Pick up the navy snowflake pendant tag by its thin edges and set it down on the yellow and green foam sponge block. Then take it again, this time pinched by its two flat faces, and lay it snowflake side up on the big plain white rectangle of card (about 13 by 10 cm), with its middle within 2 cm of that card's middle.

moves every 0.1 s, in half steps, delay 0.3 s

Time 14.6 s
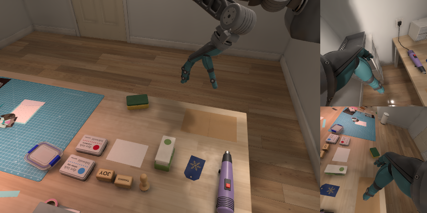C542 R531599398503595470421521558096t515488623i521606624m504606625r487607622e529539485 L628579353472596503501497600096t515512623i521394624m504394625r487393622e729544350

hold
R500504500 L500504500
R500516500e500516500 L500514500e500516500
R500530500e500532500 L500530500e500530500
R502542500e500542500 L500542500e500542500
R500550500e500544500 L500550500e500548500
R500554500e500546500 L500554500e500550500
R500548500e500546500 L500550500e500548500
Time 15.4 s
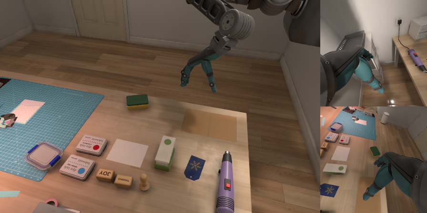C542 R531604398503595470421521558096t515488623i521606624m504606625r487607622e529542485 L628584353472596503501497600096t515512623i521394624m504394625r487393622e729547349

R500546500e500546500 L500546500e500546500
R500544500e500546500 L500544500e500544500
R500544500e500544500 L500544500e500544500
R500542500e500542500 L500542500e500542500
R500542500e500542500 L500542500e500542500
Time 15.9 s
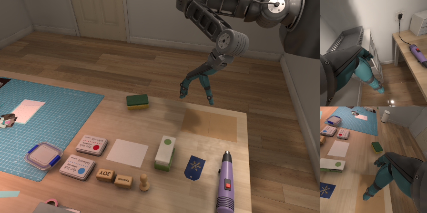C542 R531618398503595470421521558096t515488623i521606624m504606625r487607622e529555485 L628598353472596503501497600096t515512623i521394624m504394625r487393622e729560350

R500536500e500542500 L500536500e500540500
R500524500e501538502 L500526500e500532500
R500510500
hold
hold
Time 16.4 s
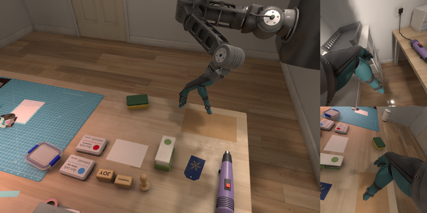C542 R531628398503595470421521558096t515488623i521606624m504606625r487607622e529566485 L628609353472596503501497600096t515512623i521394624m504394625r487393622e729572349

hold
hold
hold
Ri499500500m500493500r500499500
Ri497500500m500467494r500480501
Ri495500500m501445473r501448487
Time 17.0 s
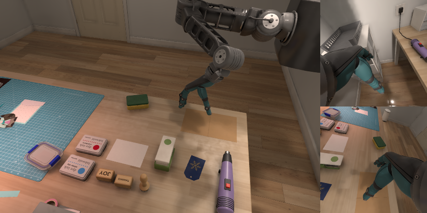C542 R531629398503595470421521558096t515488623i521606624m504606625r487607622e529569485 L628609353472596503501497600096t515512623i521394624m504394625r487393622e729573350

Ri495500500m502450457r502438457
Rm502473461r502459447
Rr502487462
Rm501497492r501498487
Rm500499495r500500495
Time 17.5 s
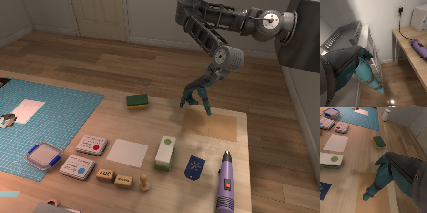C542 R531629398503595470421521558073t515488623i516605624m505547591r489544593e529569485 L628609353472596503501497600096t515512623i521394624m504394625r487393622e729573350

Rt500502501i500496501m500500496
R501502482500498502500t500512502i500483499
R499504454500496506500t500512501i500483497
R500508426499492510500t500513501i500487493
R501510405501490513500
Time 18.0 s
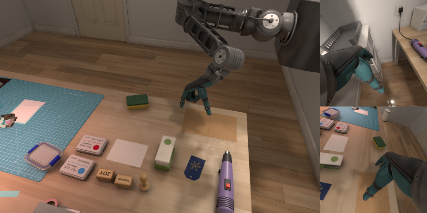C542 R531629398503595470421521558069t515489623i515602624m506543575r490540567e529569485 L628609353472596503501497600096t515512623i521394624m504394625r487393622e729573350

R501514399500490515500e503594398
R499516397500488516500t500500497e513574400
R500516403500488516500t500502495e517550409
R501516416498490516500t500503495e515524423
R501514432499490514500t500504496i500499499e511502441
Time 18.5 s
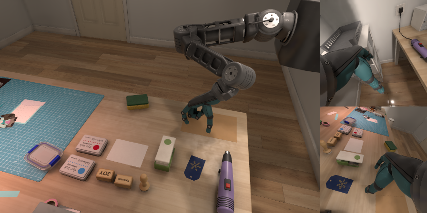C542 R531632376496596471415512551045t515504625i515585618m506543574r490540566e527590465 L628609353472596503500497600096t515512623i521394624m504394625r487393622e729573350

R499512448499490512500t500506501i501494499m500500499r500500498e506492458
R498508467t500500499i500501500m500501500r500500499e502488474
R500506484t500499498i500502500m500500501e501492486
R500504494t499498496m500500501r500500501
R500502498
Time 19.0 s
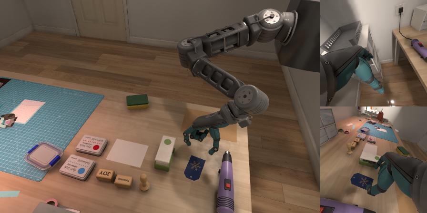C542 R530635356487595470410501543037t515510621i516582617m506544574r490540565e530596446 L628609353472596503501497600096t515512623i521394624m504394625r487393622e729573350

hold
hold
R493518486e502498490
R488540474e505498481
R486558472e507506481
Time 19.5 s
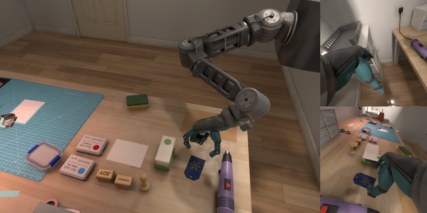C542 R530636355487595470410501543041t515508617i515585617m506544575r490540566e530595444 L628609353472596503501497600096t515512623i521394624m504394625r487393622e729573350

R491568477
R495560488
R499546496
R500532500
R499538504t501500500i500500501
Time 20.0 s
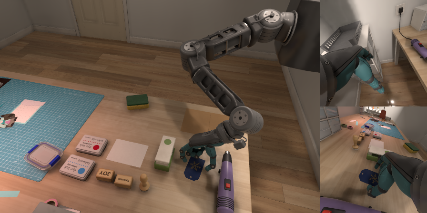C542 R528649349487595470410501543041t515508617i515585617m506544575r490540566e532597440 L628609353472596503501497600096t515512623i521394624m504394625r487393622e729573350

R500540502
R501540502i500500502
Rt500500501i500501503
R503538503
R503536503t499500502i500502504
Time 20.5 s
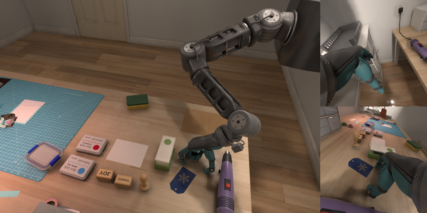C542 R527651349487594469410502543040t516508616i515584615m506544575r490540566e532598440 L628609353472596503501497600096t515512623i521394624m504394625r487393622e729573350

R503526503
R504514501i501503504
R506502501t498501502
R504490501i501504503
R500474500i500504501
R498462500t500500499i500501499
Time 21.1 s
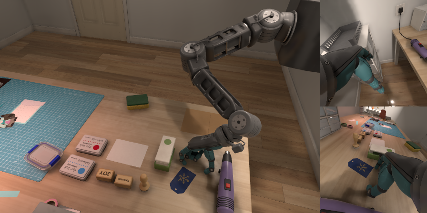C542 R527651349486594470410501543040t516508617i515583617m506544575r490540566e532598439 L628610353472596503501497600096t515512623i521394624m504394625r487393622e729573350

R498474500i499499498
Ri499498498
hold
hold
R498500500500504500500t500503496i500495493
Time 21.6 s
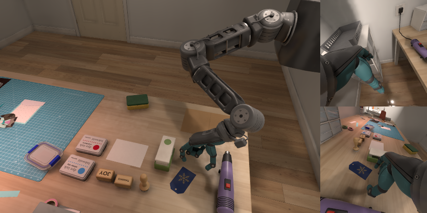C542 R527645349487595470410501543041t515509617i515586619m506544575r490540566e532596439 L628609353472596503501497600096t515512623i521394624m504394625r487393622e729573350

R497500495500508500500t502512489i502488490
R494500490500508500500i502489491
R491500485500508500500t502509494i502491497
R488498483500508500500t501508498i502489499
R486498482500508500500t501509500i502488500
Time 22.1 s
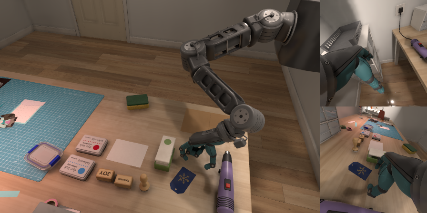C542 R527645349486595470411501545032t515514613i515579611m506544575r490540566e532596438 L628609353472596503501497600096t515512623i521394624m504394625r487393622e729573350

R485500480500508500500i501490500e508492477
R485500480500508500500t500506500i500495500e506484475
R483498479500508502500t500506500i500497500e508488475
R485498480500508500500t500502499i500497499m500500499e510494476
R488500483500508500500t501504496i502490495m500500497r500500498e508488477
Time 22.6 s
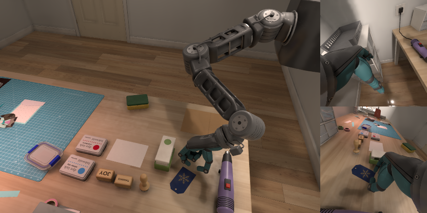C542 R524645344484595472415501552009t518528607i518561608m506544575r490540566e534596433 L628609353472596503500497600096t515512623i521394624m504394625r487393622e729573350

R489500485500508500500t500502500i499500500m500500499r501500500
R490498489500508500500t500504499i500497499r500500499
R496500493500508500500t500500502i499505503m500500502r500500501
R499500496t500500501
hold
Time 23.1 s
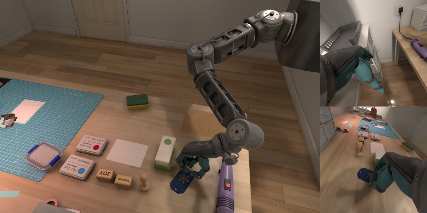C542 R520644339482595473419501558000t518535605i519554605m506544573r490540565e537593426 L628610353472596503501497600096t515512623i521394624m504394625r487393622e729573350

hold
hold
R498526500
R499548498
R500546498
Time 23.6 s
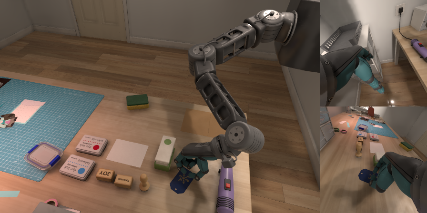C542 R519644338481595474421501561001t518535606i518558608m506544575r490540566e538593424 L628609353472596503501497600096t515512623i521394624m504394625r487393622e729573350

R500530500
R500518500
R500510500
R500506500
hold
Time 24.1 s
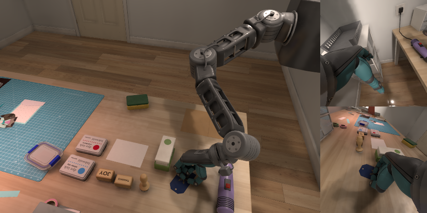C542 R519653338481595474421501561001t518535606i518558608m506544575r490540566e539596424 L628609353472596503501497600096t515512623i521394624m504394625r487393622e729573350

R506506501
R512506503t499500500
R516506504
R516504504i499501500
R516504504i499502501
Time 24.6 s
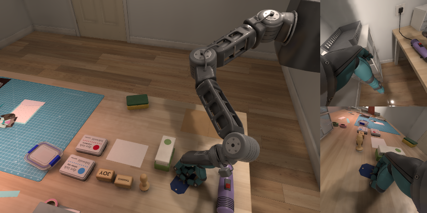C542 R519653337481594474421501561000t518536606i519558608m506544575r490540566e539597424 L628609353472596503501497600096t515512623i521394624m504394625r487393622e729573350

R516504504t500499501
R516504502
R516506502
R516506504t500499501
R516506504
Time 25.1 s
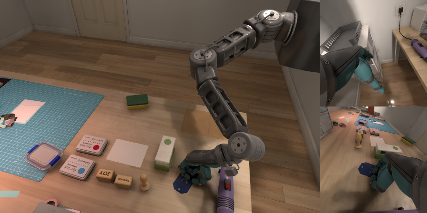C542 R523653338481594474421501561000t517536606i518559608m506544575r490540566e539597424 L628609353472596503501497600096t515512623i521394624m504394625r487393622e729573350

hold
R506504501t500498501
R503500503
R503492503
R502478500t499500500e496482499
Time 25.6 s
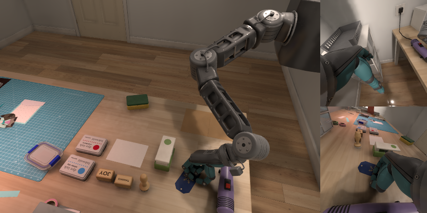C542 R526653338481594474421501561000t518536606i518559608m506544575r490540566e540597423 L628609353472596503501497600096t515512623i521394624m504394625r487393622e729573350

R500466498t500501500e494472499
R498458500t500501499i500499499e492470500
R498458501e493478502
R500468500i500499500
R500482498
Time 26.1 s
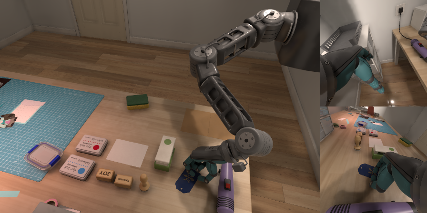C542 R526648338481595474421501561002t517535607i518560608m506544575r490540566e539594423 L628609353472596503501497600096t515512623i521394624m504394625r487393622e729573350

R500492500
hold
hold
hold
R501498502t500488500i499512499
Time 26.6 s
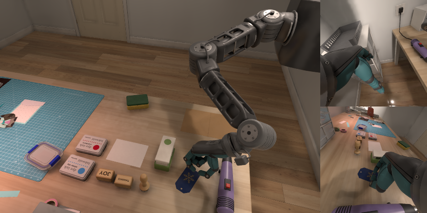C542 R526642339481595474421501561001t517535606i518559608m506544575r490540566e538591423 L628609353472596503501497600096t515512623i521394624m504394625r487393622e729573350

R501496504t498480504i497523505
R499494506t496477510i497521508
R499494506t497485509i498514508
R501494504i499506504
R501494504t500497502i500503502
R500494506
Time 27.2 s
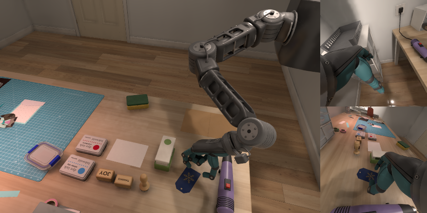C542 R526641339481595474421501561029t516517611i515579613m506544575r490540566e537590424 L628609353472596503501497600096t515512623i521394624m504394625r487393622e729573350

R500494506t501499500
R501494504
R501494504e498492501
R500494506e495484505
R499496506e494484507
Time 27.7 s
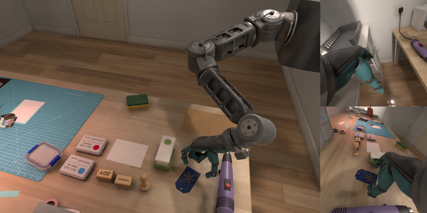C542 R526640341481595474421501561040t515509617i515585618m506544575r490540566e536590426 L628609353472596503501497600096t515512623i521394624m504394625r487393622e729573350

R499496506
R500496506
R501496502
hold
hold
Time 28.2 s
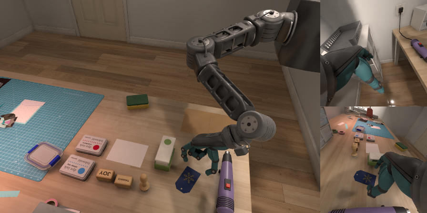C542 R526638343481595474421501561041t515509616i515585618m506544575r490540566e535587427 L628609353472596503501497600096t515512623i521394624m504394625r487393622e729573350

hold
R486514488500498500500
R475530475500496500500
R475548475500496502500
R482558481500496502500
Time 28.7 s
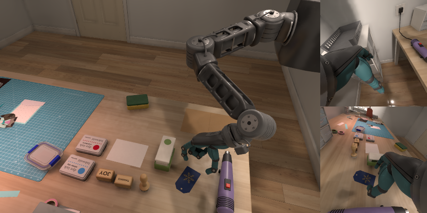C542 R526638343481595474421501561041t515509616i515585618m506544575r490540566e535587427 L628609353472596503501497600096t515512623i521394624m504394625r487393622e729573350

R490556491
R495542497
R498530500
R500532502
R501534502t500500501
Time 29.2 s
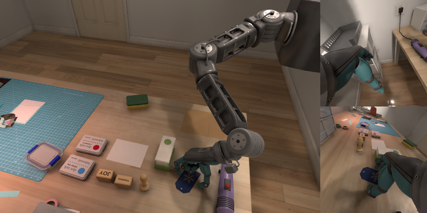C542 R521651338481594473419500559041t515509616i515585617m506544575r490540566e538591424 L628609353472596503501497600096t515512623i521394624m504394625r487393622e729573350

hold
Rt500499502
hold
Rt500502498i501495495
Rt500505493i500494493
Rt500506493i501494493
Rt499505495i501495496
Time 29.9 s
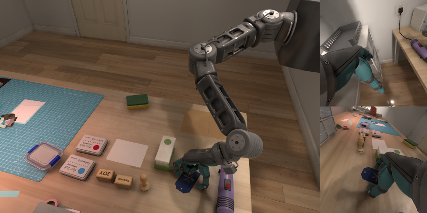C542 R520651337481594472419501559040t516509616i515585616m506544575r490540566e538591424 L628609353472596503501497600096t515512623i521394624m504394625r487393622e729573350

Rt499505497i501495498
R502514507t499506499i500495500
Ri500498501
Rt498501500i499499500m500500499r500500499
hold
